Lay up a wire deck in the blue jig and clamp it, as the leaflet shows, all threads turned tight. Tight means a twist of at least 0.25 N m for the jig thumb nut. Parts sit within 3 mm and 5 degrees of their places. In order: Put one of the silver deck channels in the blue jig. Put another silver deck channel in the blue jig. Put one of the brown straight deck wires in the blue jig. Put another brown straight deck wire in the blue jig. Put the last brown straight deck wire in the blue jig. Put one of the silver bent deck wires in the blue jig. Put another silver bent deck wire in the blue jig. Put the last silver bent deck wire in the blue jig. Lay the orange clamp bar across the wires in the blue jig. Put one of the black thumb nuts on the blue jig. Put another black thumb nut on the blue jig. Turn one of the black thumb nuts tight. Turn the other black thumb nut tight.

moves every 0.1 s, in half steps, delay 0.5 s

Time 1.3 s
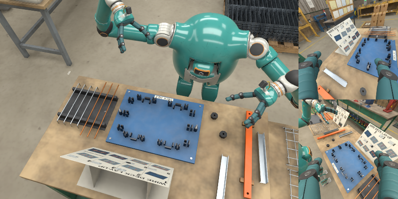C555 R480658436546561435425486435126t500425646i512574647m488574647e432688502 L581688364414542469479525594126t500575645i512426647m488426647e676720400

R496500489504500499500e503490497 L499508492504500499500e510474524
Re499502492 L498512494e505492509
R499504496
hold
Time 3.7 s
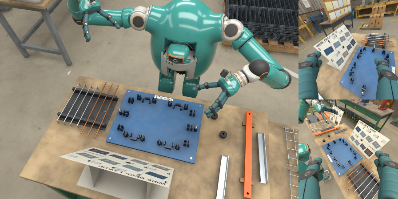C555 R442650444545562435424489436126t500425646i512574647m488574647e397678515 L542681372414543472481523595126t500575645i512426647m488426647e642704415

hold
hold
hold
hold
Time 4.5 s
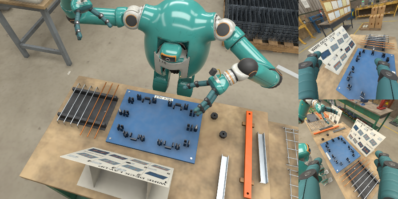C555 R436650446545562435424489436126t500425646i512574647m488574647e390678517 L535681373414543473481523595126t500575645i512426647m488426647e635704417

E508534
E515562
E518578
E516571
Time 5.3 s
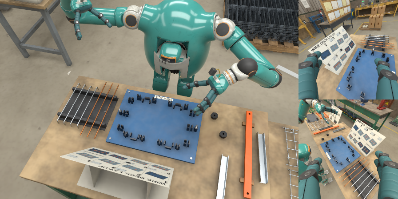C555 R435650446545562435424489436126t500425646i512574647m488574647e390678517 L535681374414543473481523595126t500575645i512426647m488426647e635704417

hold
hold
hold
hold
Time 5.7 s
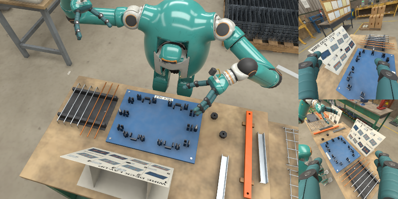C555 R435650446545562435424489436126t500425646i512574647m488574647e390678517 L535681374414543473481523595126t500575645i512426647m488426647e635704417

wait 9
Re499506482
Re498514469
Re498516463
Re500516461
Re501514458
R501504498502502499500t500508500i500492500m500492500 L503506495502498499500t500492500i500509500m500509500
R500516494504506501500t500512500i500488500m500488500 L509520487505492496500t500488500i500512500m500512500
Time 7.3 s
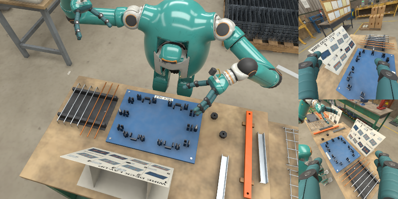C555 R435650446545562435424489437126t500425646i512574647m488574647e390679516 L535681374414543472481523595126t500575645i512426647m488426647e635704417

R501526489507508504500t500511500i500489500m500489500 L516528477507486496500t500489500i500511500m500511500
R501534487508510506500t500509499i500490499m500490499 L523538469511482495500t500491499i500511499m500511499
R501542481510514506500t500507500i500489500m500489500 L527548462512476492500t500493500i500511500m500511500
R502550479514518506500t500506500i500489500m500489500 L530554457514474492500t500494500i500511500m500511500
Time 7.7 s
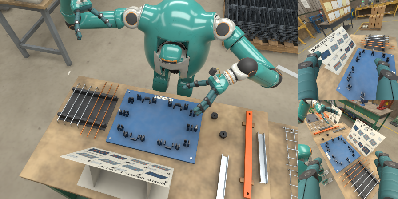C555 R435650446545561435424488436126t500425646i512574647m488574647e390682507 L535680374414543472481523595126t500575645i512426647m488426647e635704417

R500554477515518508500t500506500i500488500m500488500 L533556454516472491500t500494500i500512500m500512500
R500556477515518508500t500507500i500489498m500489498 L532558452516472491500t500493500i500512500m500512500
R502556477514520506500t500507500i500489493m500489493 L532558452516470491500t500493500i500512500m500512500
R501556475514520506500t500508500i500488487m500488487e500478516 L532558452516470491500t500492500i500512500m500512500
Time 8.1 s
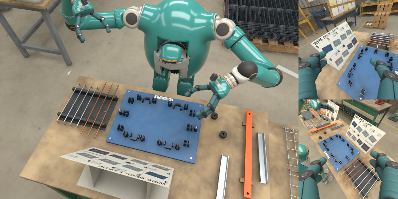C555 R435655444539566436420489440105t500438646i512560647m488560647e390683507 L538687369418547467473519594106t500562646i512440647m488440647e637704418

R499558475515520508500t500508498i500488486m500488486 L532558452516472489500t500491500i500512500m500512500
R499558475515520508500t500509494i500489490m500489490 L530558452516472491500t500491500i500505500m500505500
R501556475515520508500t500509491i500489495m500489495 L530558452516472491500t500491500i500505500m500505500
R501556475515518508500t500510488i500490499m500490499 L530560452516472491500t500490500
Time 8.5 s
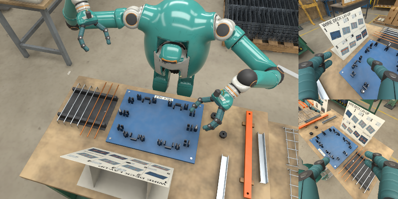C555 R435668439526575439413491452081t500447646i512545646m488545646e390682510 L546701358430557457453509588081t500553646i512455647m488455647e639705420

R502558477514518506500t500511489i500488500m500488500 L532558452516472489500t500498500
R500558477514520506500t500510492i500495500m500495500e503474472 L532556452516470489500t500489498i500511498m500511498e475510484
R499558475514520506500t500508496i500495499m500495499e499512438 L530556452516470491500t500495500i500501500m500501500
R503558472514520506500t500506499i500497500m500497500 L530560452516472491500t500495500
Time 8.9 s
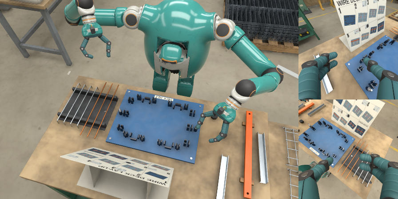C555 R435679434514582445408491463058t500456644i512531632m488531632e390677513 L552712348443566452438504578061t500545646i512466647m488466647e638705419

R503558472515520508500t500505500i500497500m500497500 L532560450516472491500
R503558474515518508500t500507500e506528430 L532556452516472491500
R501558475515518508500t500506500e509528435 L529554455514472490500
R499558475515520508500t500505500e513528436 L526550460512476490500
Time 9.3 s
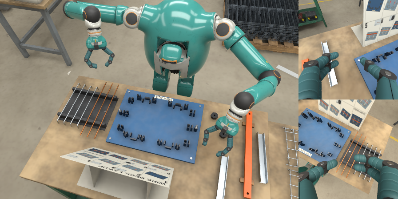C555 R435693429500589454403488477032t500470630i512519631m488519631e391669507 L561726337460577450421499562045t500534645i512472646m488472646e632707415

R501558475515520508500t500502500e515514442 L521538465511480493500
R501560475515520508500t500503499i500497499m500497499e515502448 L518532474509484495500
R501558475515520508500t500503500i500499500m500499500e517504450 L510520483505490496500
R499558475514518506500t500503499i500497499m500497499e519506449 L504510493
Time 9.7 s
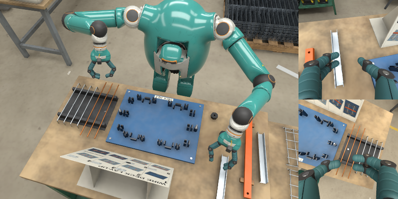C555 R435705423490593464402485488023t500476629i512517631m488517631e391674495 L567738327474584453411498546045t500532645i512470647m488470647e626707412

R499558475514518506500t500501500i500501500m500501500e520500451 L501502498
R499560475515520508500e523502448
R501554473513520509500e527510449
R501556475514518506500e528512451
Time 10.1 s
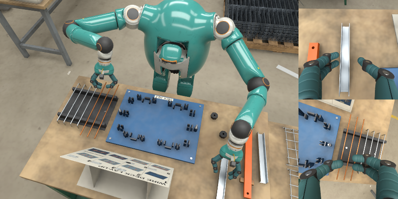C555 R435718418480595477402480501018t500481629i512516631m488516631e394678482 L572747320485589457405500532045t500532645i512470647m488470647e619707408

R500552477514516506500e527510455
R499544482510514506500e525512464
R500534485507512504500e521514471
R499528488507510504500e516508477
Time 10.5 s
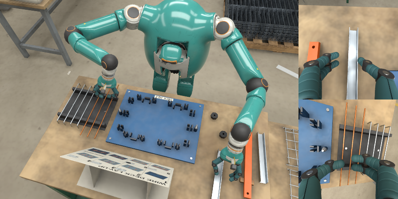C555 R435732412472596494405473514015t500483629i512515630m488515630e400679468 L573748319487590458405500530045t500532645i512470647m488470647e618707407

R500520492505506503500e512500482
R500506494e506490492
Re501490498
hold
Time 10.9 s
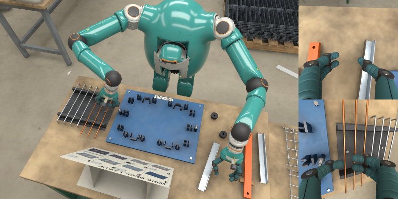C555 R435741408468594505408467521015t500483629i512516630m488516630e405681461 L573748319487590458405500530045t500532645i512470647m488470647e618707407

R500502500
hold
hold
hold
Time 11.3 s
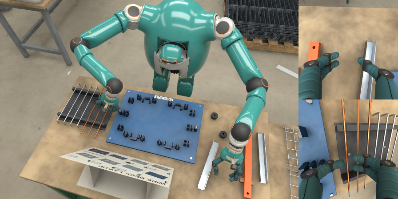C555 R435745407466593511410465525015t500483629i512516630m488516630e407681458 L573748319487590458405500530045t500532645i512470647m488470647e618707407

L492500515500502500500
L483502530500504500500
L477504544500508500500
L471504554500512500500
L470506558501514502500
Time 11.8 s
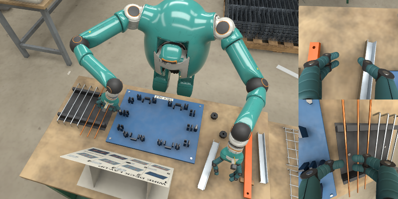C555 R435746407466594510410465525015t500483629i512516630m488516630e407681458 L573748319487590458405500530045t500532645i512470647m488470647e618707407

L471510554501512502500
L476514542500510500500
L485514527500508500500
L492510515
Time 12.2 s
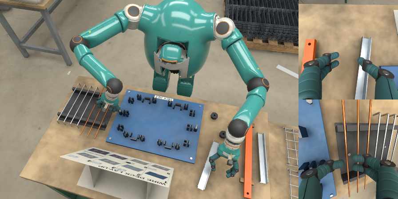C555 R435746407466594510410465525015t500483629i512516630m488516630e407681458 L569749326485589458406500534045t500532645i512470647m488470647e622710410

hold
hold
hold
hold
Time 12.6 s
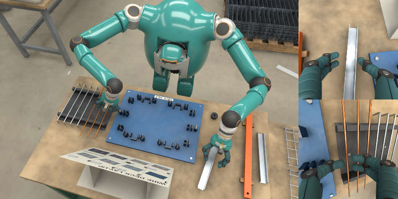C555 R435746407466594510410465525015t500483629i512516630m488516630e407681458 L564751336481589459409500541045t500532645i512470647m488470647e625712413

L498516499
L497530497502502499500
L497534497
L497526497500500500500t500496500i500504500m500504500e491518507
L498520499t500488500i500511500m500511500
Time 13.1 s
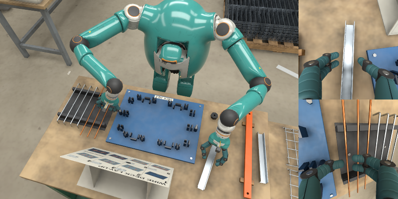C555 R435746407466594510410465525015t500483629i512516630m488516630e407681458 L562752338480589459410500543045t500532645i512470647m488470647e625713414

L499514498t500493499i500506499m500506499
L499510498t500498500i500502500m500502500
L500506500t500498499i500502499m500502499
L500504500t500486496i500511497m500511497
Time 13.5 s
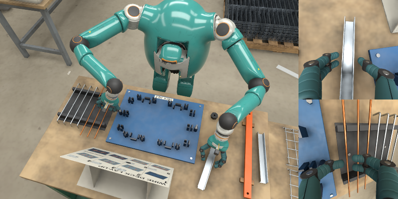C555 R435746406466594510410465525015t500483629i512516630m488516630e407681458 L562757337480590460410500544045t500532646i512470647m488470647e624714414

Lt500475490i500519494m500519494
Lt500471487i500523492m500523492
Lt500473487
L500498500t500473487
